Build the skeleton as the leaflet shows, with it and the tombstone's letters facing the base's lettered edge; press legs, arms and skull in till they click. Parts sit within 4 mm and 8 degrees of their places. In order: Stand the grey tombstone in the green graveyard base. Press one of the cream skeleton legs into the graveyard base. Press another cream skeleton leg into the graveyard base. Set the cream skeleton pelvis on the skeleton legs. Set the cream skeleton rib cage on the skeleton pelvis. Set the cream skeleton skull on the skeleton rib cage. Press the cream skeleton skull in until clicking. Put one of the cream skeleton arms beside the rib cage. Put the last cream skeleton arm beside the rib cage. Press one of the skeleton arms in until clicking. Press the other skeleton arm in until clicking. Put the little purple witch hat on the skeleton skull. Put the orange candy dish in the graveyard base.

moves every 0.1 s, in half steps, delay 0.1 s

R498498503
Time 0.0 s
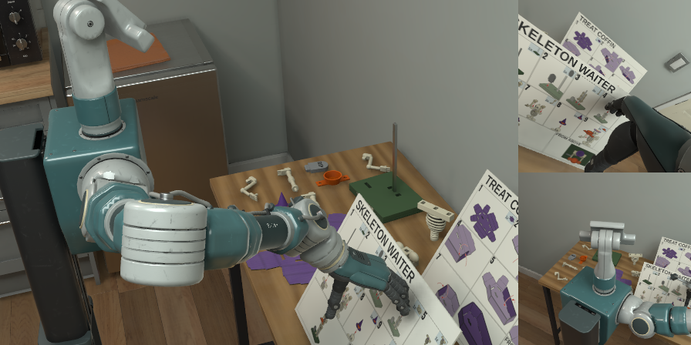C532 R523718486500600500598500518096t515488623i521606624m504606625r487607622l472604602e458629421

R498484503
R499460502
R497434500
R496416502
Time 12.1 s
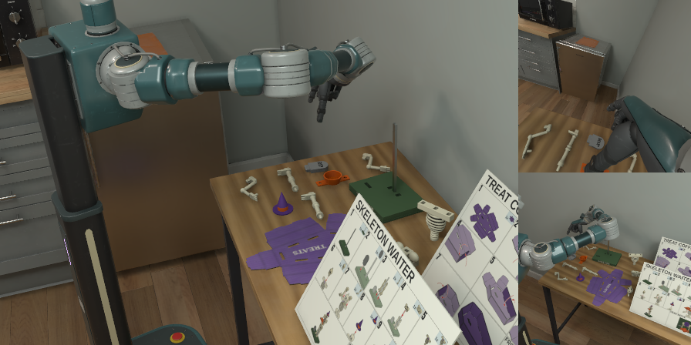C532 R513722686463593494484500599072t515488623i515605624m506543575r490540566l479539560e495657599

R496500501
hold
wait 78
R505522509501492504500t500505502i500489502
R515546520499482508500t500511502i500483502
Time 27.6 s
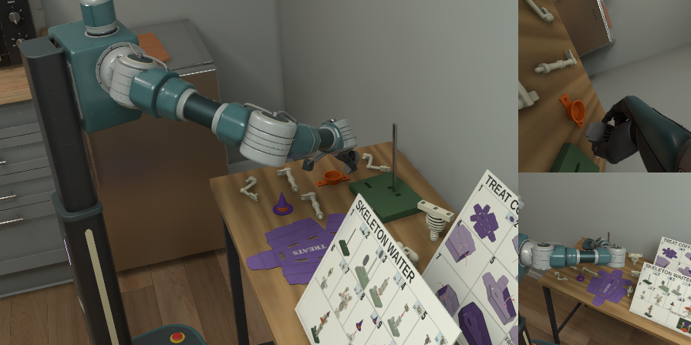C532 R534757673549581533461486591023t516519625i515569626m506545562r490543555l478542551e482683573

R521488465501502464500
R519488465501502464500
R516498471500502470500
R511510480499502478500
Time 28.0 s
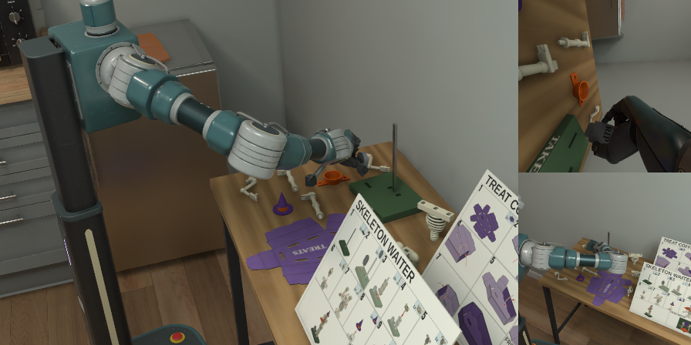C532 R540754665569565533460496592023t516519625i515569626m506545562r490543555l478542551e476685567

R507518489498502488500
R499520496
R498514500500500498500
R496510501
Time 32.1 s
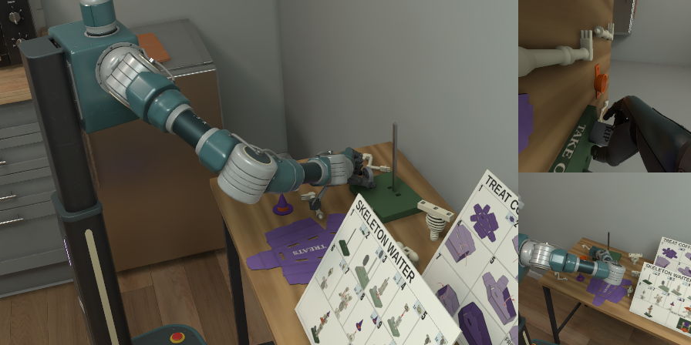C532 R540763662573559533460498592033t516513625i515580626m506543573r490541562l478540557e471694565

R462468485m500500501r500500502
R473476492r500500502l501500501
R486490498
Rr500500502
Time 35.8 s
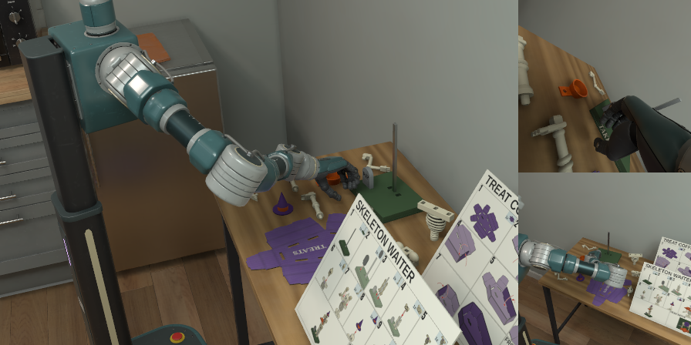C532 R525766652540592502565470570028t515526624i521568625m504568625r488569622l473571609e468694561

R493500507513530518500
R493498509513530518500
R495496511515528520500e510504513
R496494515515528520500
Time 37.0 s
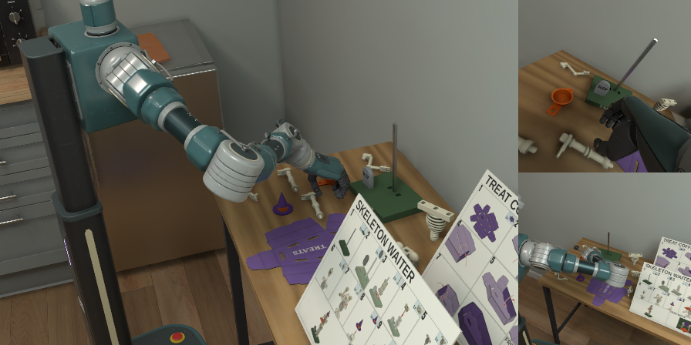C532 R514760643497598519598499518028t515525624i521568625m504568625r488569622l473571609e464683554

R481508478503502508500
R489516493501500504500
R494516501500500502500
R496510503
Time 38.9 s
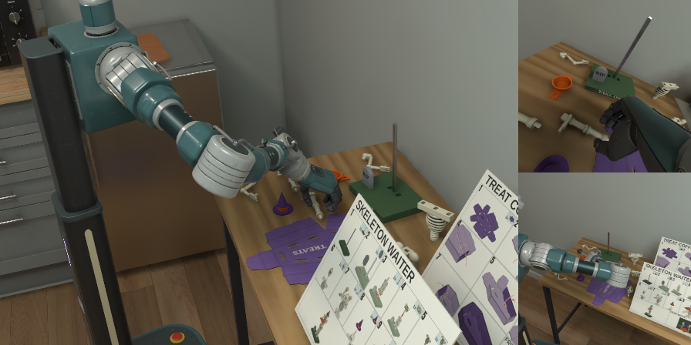C532 R510766640491597521598505518028t515525624i521568625m504568625r488569622l473571609e463685554

R495522507
R497516505
R496510503
hold
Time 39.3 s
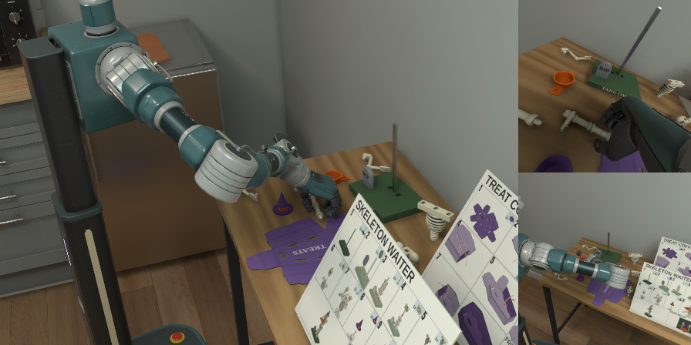C532 R510770641492598520598504517028t515525624i521568625m504568625r488568621l473571609e463687555

Rr499501501
Rt500503500i500497500m500498500r499499501l500497500
Rt500506500i500495500m500495500r499496501l500495500
Rl500495500
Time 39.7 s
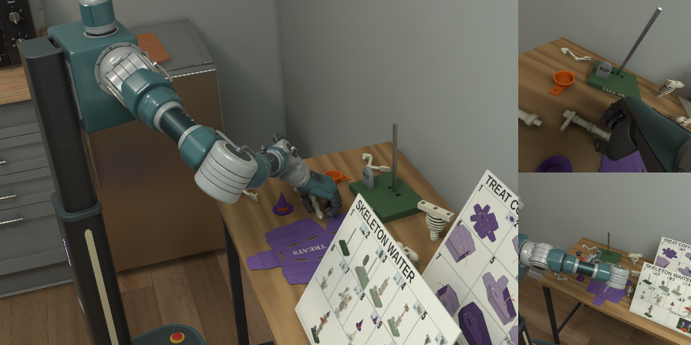C532 R510770641493598520598504518023t515528625i521566625m504566625r487567621l472568609e464687555

Rt500505500i500495500m500495500r500495500l500495500
Rt500505500i500495500m500495500r500495500l500495500
Ri500495500m500495500r500495500l500495500
Rt500505500i500495500m500495500r500496500l500495500
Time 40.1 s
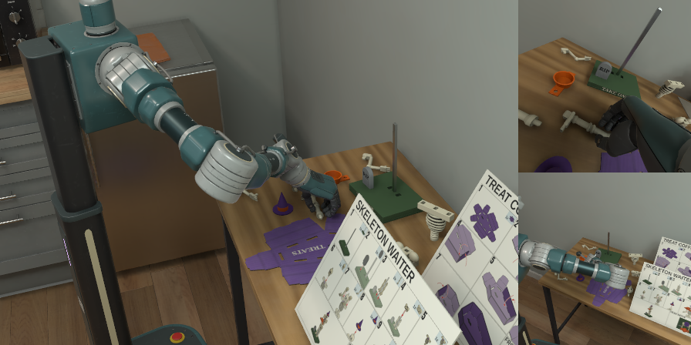C532 R510770641493598520598504518011t515534625i521560625m504560625r487562621l472562609e464687555

Rt500505500i500495500m500495500r500496500l500495500
Rt499500500i500495500m500498500r500496500l500494500
Rt500505498i500497499m500499499r500493500l500495500
Rt501515494i500494497m500497498r500499500
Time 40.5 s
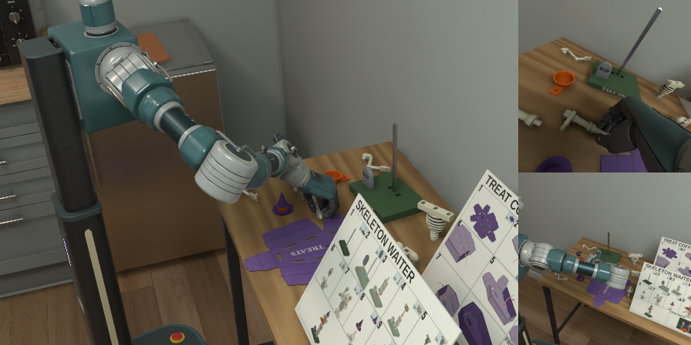C532 R510770641492598520598504518008t515534625i521556626m504557625r487558621l472555609e464687555

Rt501515495
Rt500509498i500497499m500499500r500501500
Rt499507498r500501501
Rr500501501
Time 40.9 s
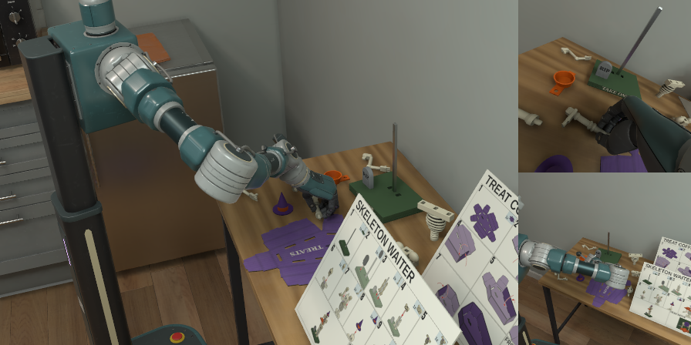C532 R510770641492598520598504518006t516536624i522557626m504557625r487558621l472554609e463687555

Ri499495498
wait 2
R496478501498500500500
R500454502494498499500
R515444508485496492500i500496499m500497499r500499500
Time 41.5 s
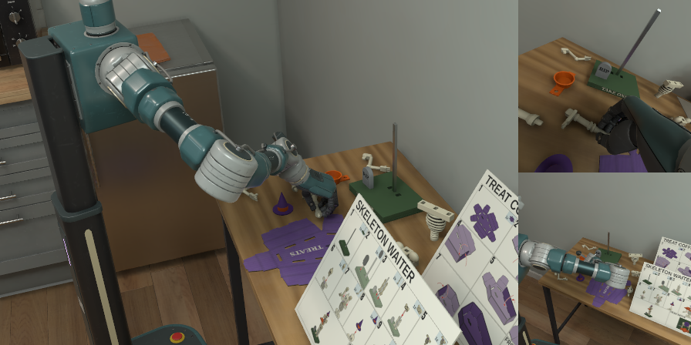C532 R510766641492598518598504518000t515541623i521553624m504556625r487559622l472554609e464685554

R526452512476492487500t501504499m500499499
R531460516469490484500t500497501i500502501m500499500r500497500l500499500e528512528
R533464516467490484500t500499502i500498501m500496501r500495500
R533466516467490484500t500500502i500497501m500497501r500495500
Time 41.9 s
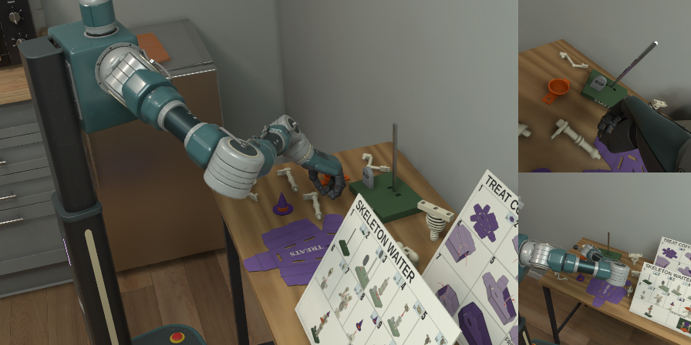C532 R517757643502600498597498524000t515540624i521555625m504554625r487556622l472553609e469688560

R530466514467490484500t500502501i500496500m500496500r500494500
R530464512466492485500t501506498i500496498
R525468509470494486500t502516494i499491496m500495498
R513482506t502518493i499490496m501495498
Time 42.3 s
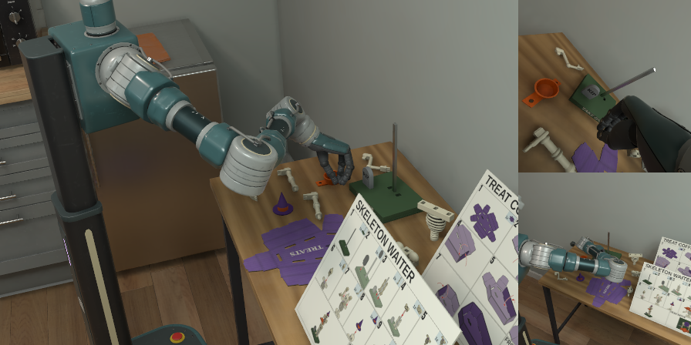C532 R524750644514596475595495531000t515543624i521552625m504550625r487551622l472553609e475692568

R502494502495500497500t501507497i500494498m500498499
Rt501502499i500496499m501500500
Rt500501499i500497499m500499500
hold
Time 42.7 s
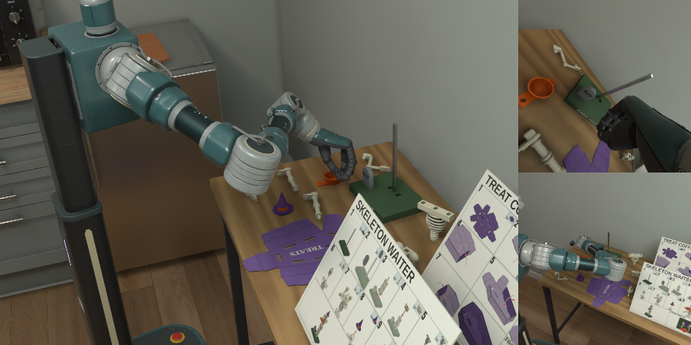C532 R525749644515595473595494531000t515542624i521552626m504550625r487551622l472553609e475692569

R489502510504500501500t500501499i500499499m500501500r500502500l500501500
R471506522513502504500t500494500i500506500m500508500r500508500l499507500
R453514537521504505500t500486501i501514501m500516501r500516500l500514500
R438520549527504508500t500484501i501516501m500516501r500512500
R429524558534504509500i500511500m500511500r500511500l500509500
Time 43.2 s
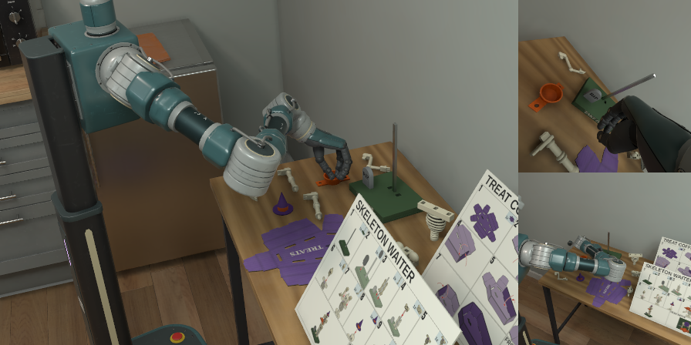C532 R518751650511598483596494529012t515534624i522561626m504560625r487561622l471563609e474695569

R428526563536506511500i499504499r500505500l501506500
R428524561534506511500
R431520558532504510500e489528508
R443518551527504508500e491524507
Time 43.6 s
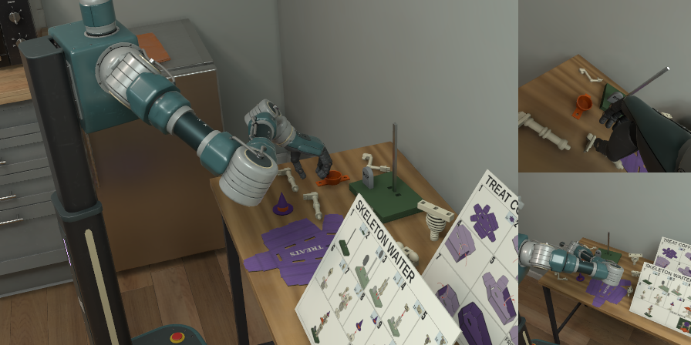C532 R503757664503600508597495523027t515525624i521568625m504568625r487568622l472570609e472702571

R455520539521502507500
R471522526513502504500
R486522516506502501500
R493518509
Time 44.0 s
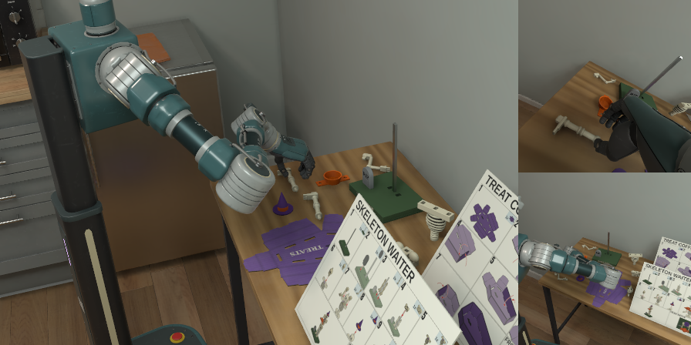C532 R495761672499598521598496521028t515525624i521568625m504568625r487569622l473571609e470707573

R497512505502500500500
R496508503
hold
hold
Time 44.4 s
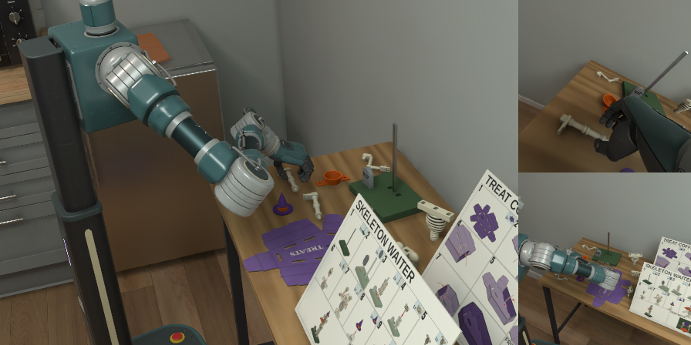C532 R494764673499597523598496520028t515525624i521568625m504568625r487569622l473571609e470708573

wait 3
R499508504
R497518507498500500500
R495524507
R497524507
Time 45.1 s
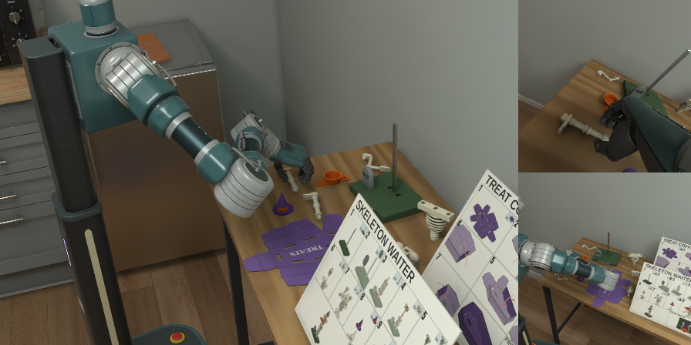C532 R494766674499598522598496521028t515525624i521568625m504568625r487569622l473571609e469710575

R499522506500500498500
R497516505
R496510503
hold
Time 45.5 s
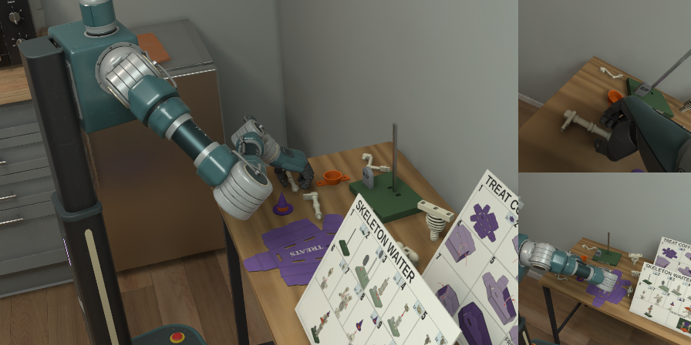C532 R494771675500598522598496521028t515525624i521568625m504568625r487569622l473571609e468712576

hold
Rt500504500i500498500m500498500r500497500l500497500
Rt500506500i500496500m500495500r500495500l500495500
Ri500496500r500495500l500495500
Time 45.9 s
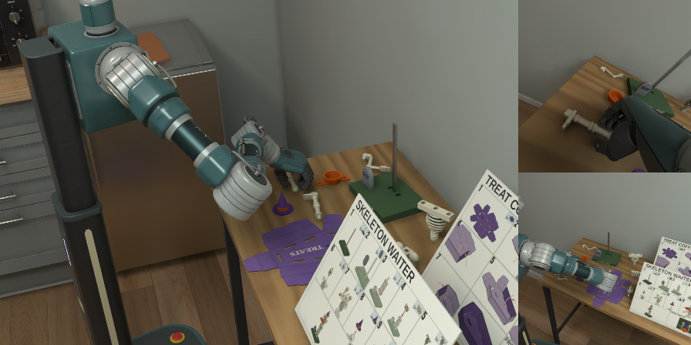C532 R494771675500598522598496521023t515528624i521566625m504566625r487566622l472568609e468712576

Rt500505500i500496500m500495500r500495500l500495500
Rt500505500i500496500m500495500r500495500l500494500
Ri500496500m500495500r500495500l500494500
Rt500505500i500495500m500495500r500494500l500494500
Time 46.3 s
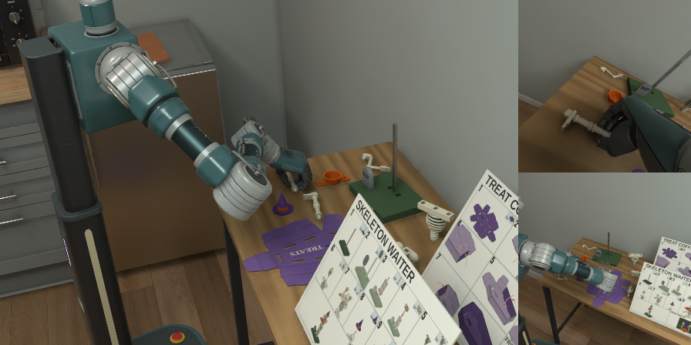C532 R494771675500598522598496521012t515534625i521561625m504560625r487561622l472561610e468712576

Rt500505500i500495500m500495500r500494500l500494500
Rt500500499i500497500m500495500r500494500l500494500
Rt500507498i500498499m500499499r500498499l500498500
Rt501517494i499493497m500498498r501497499
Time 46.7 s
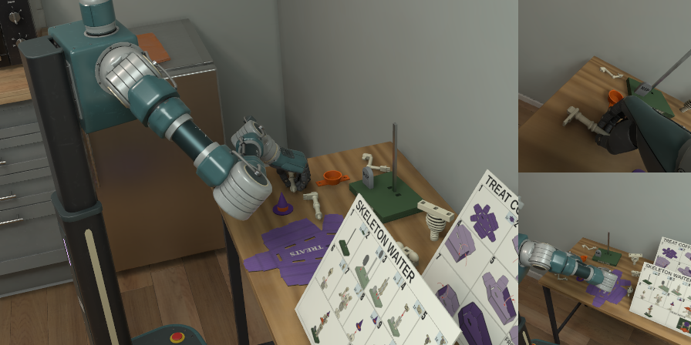C532 R494771675500598522598496521009t515533625i521558626m504556626r487556622l472555610e468712576

Rt502527489i499489495m500497497r501497499
R498500500t502527489i499487495m500495498r501497499
Rm500494497l500499500
Rt501524490i500485495
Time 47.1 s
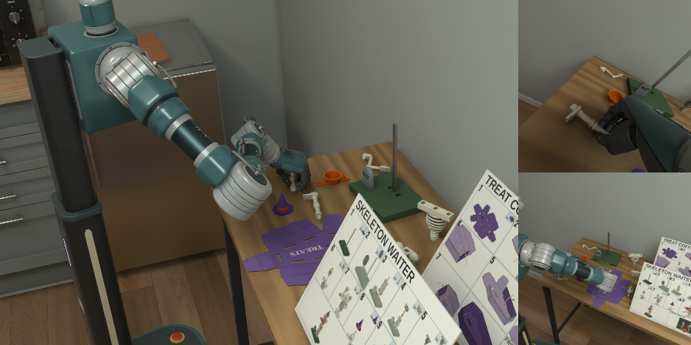C532 R494771675500598521598496521006t516537624i521559625m504557625r488556622l472555610e468712576

hold
Ri499485494
hold
hold
R500472500498498500500
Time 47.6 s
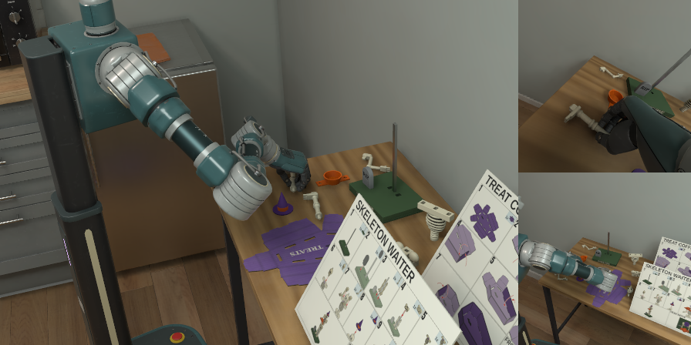C532 R494771675500598522598496521006t516537624i520559625m504556625r488556622l472554610e468712576

R506446497494496499500
R525440490483494496500e529466502
R542448484473490492500e534464511
R552454481466488491500e534466515
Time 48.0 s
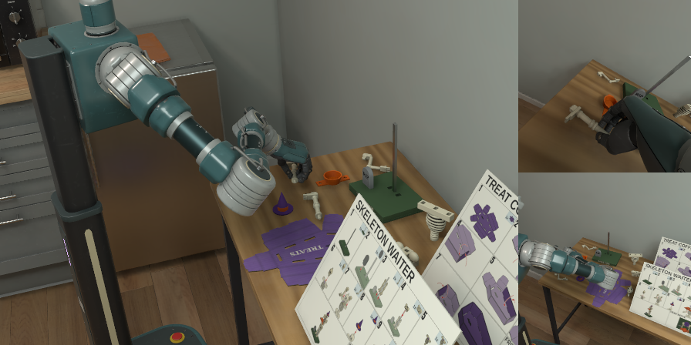C532 R498761673501599513597496524006t516537624i520559625m504556625r488556622l472554610e474706577

R552458479464488491500
R550460479464488491500
R548460481464488491500t500524490m501494498
R548460483464488491500
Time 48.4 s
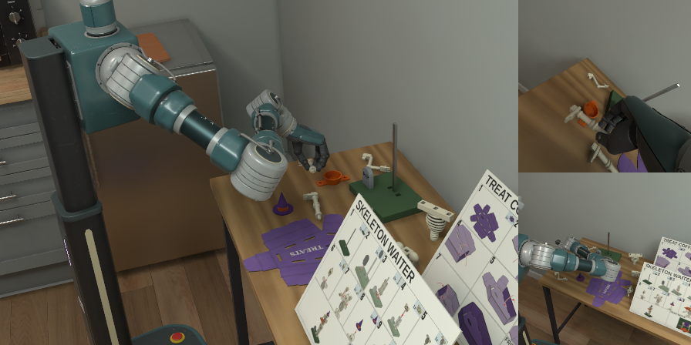C532 R510752667508599488594497534006t516537624i520559625m504556625r488556622l472554610e480701581

R546460483466488491500
R542462484466488491500
R538464486464490491500
R535464489464490489500
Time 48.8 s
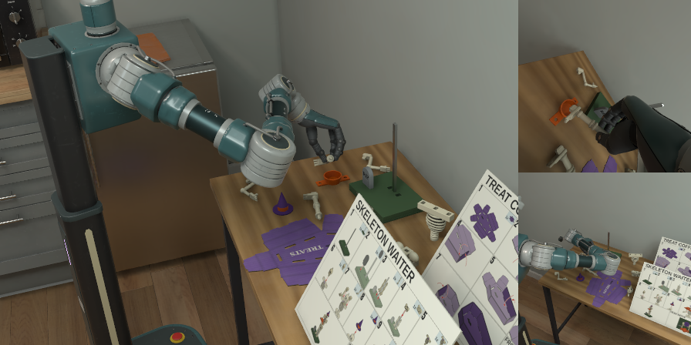C532 R520744662516592464590501543006t516537624i520559625m504556625r488556622l472554610e484697586

R533462491464490489500
R531464492464492489500t499524490e520476527
R529464492464492489500
R527464492464492489500
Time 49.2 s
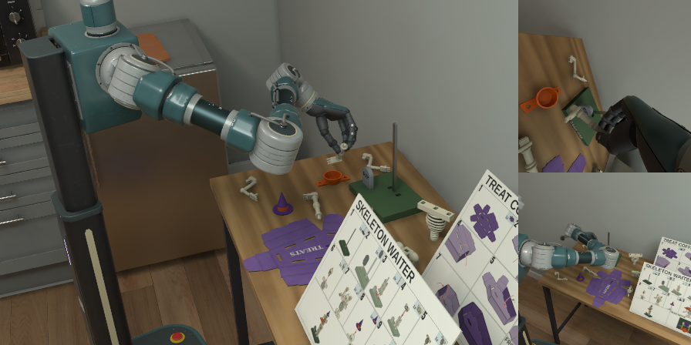C532 R529736659526578443587506548006t516537624i520559625m504556625r488556622l472554610e489692593

R529464492466492489500
R537460489466494487500
R546456483464496487500
R559452477462498489500
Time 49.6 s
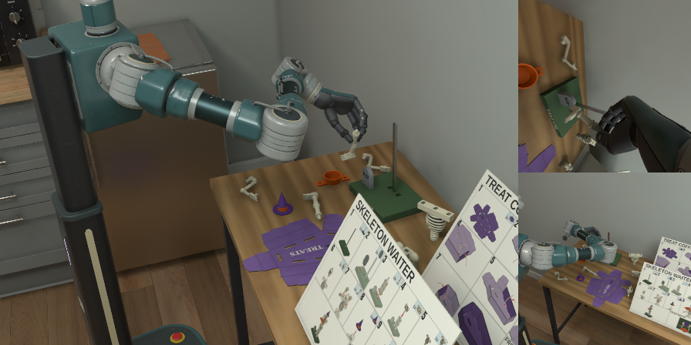C532 R537727656535558427586512550006t516537624i520559625m504557625r488556622l472554610e492688598

R571450474464498491500
R577450471466498491500
R577450471470500490500e510468511
R563458475475502491500e508474511
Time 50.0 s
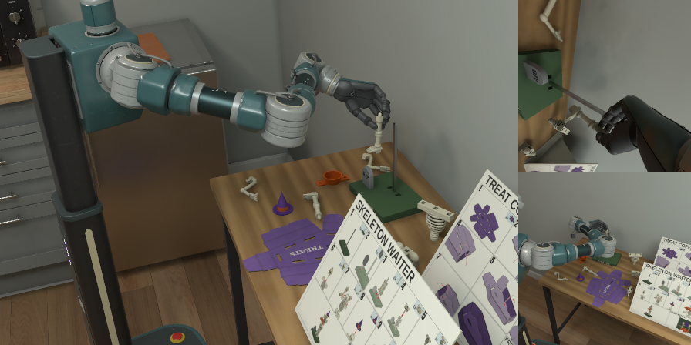C532 R553716650539534415586519547006t516537624i520559625m504557625r488556622l472554610e494682601

R548470483481500495500e505482509
R528488496487500496500
R511500507493500497500t498523490
R499506510
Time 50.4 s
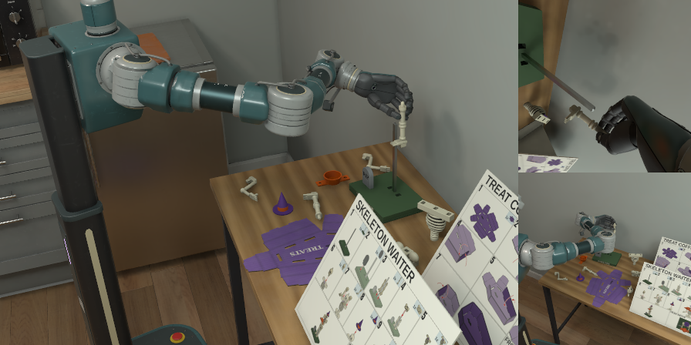C532 R563711647539522411588521544006t516537624i520559625m504557625r488556622l472554610e495680604

R495508507
R495504505
hold
hold
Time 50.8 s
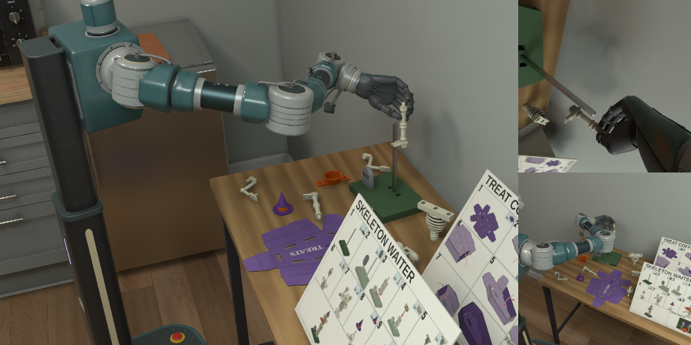C532 R563712648540521411587521544006t515537624i520559625m504557625r488556622l472554610e495680605

hold
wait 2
R493514505502498500500
R487534510504498499500
R489558508504498499500
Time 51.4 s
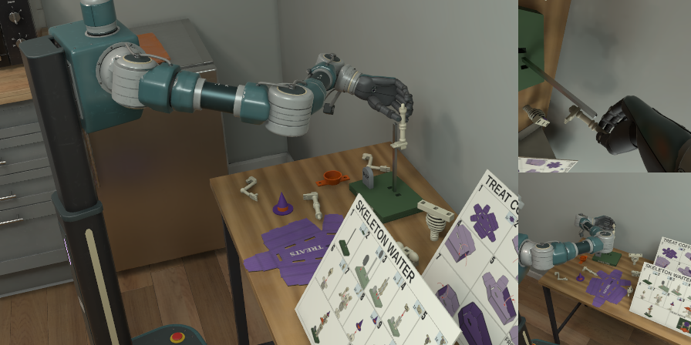C532 R562716649540523411587520545006t515537624i520559625m504557625r488556622l472554610e495682605

R494576503
R496588501
R496588503e493536519
R497578505e493530521
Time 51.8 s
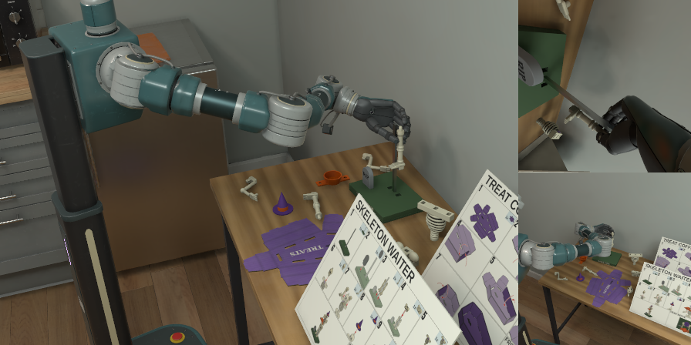C532 R561734650541523412587520545006t515537624i520559625m504557625r488556622l472554610e493690608

R497566505
R495548505
R495532505
R497518505
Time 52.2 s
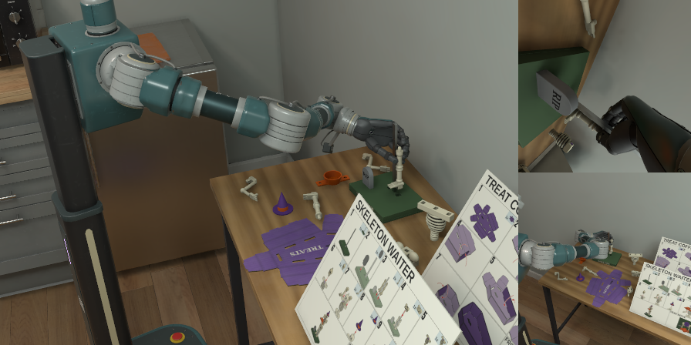C532 R561745651541523412587520545006t515537624i520559625m504557625r488556622l472554610e492695611

R496512503
hold
hold
hold
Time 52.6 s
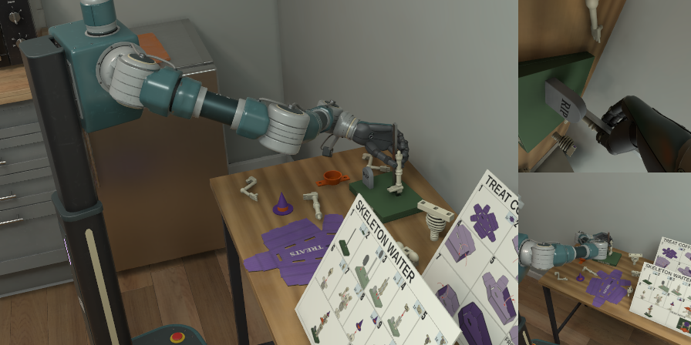C532 R561747651541523412587520546006t515537624i520559625m504557625r488556622l472554610e491696612

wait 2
R496504501500498502500
R496510501502496502500
R496512501
R498510500
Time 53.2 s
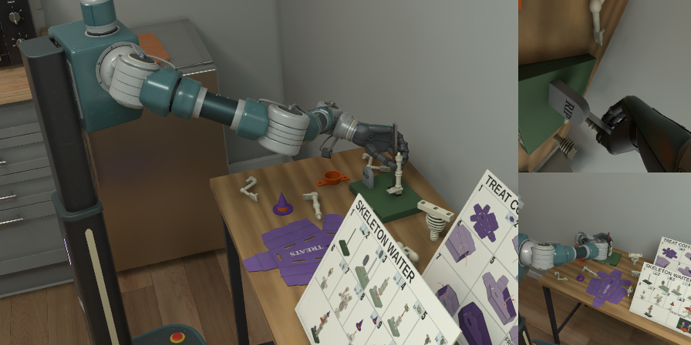C532 R561749651542525413586520547006t515537624i520559625m504557625r488556622l472554610e491697611

R498508502
R498508502
R496508503
R496508501
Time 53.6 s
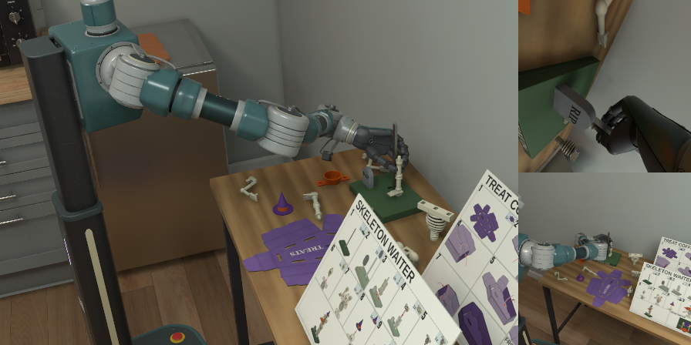C532 R561751651542525413586520547006t515537624i520559625m504557625r488556622l472554610e491698612

hold
hold
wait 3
R496502501t501535482i500479490m500490494r500494497
R496506501t504544473i499473487m501487493r500493497
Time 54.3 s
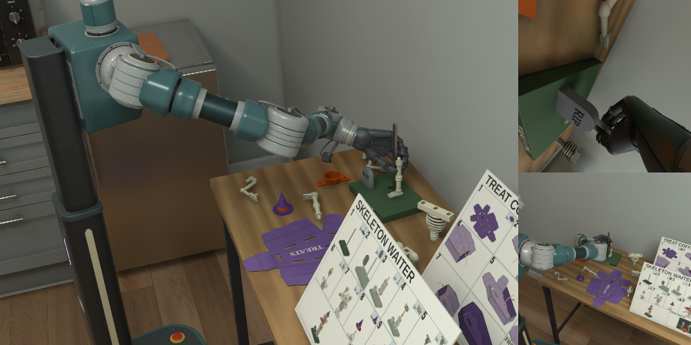C532 R561752651542525413586520547006t515537624i520558625m504556625r488556622l472554610e491698612

R498512500t504545472
R498518500t504545471i499473486m501486493
R496526499
R495532497t506546471i498474487
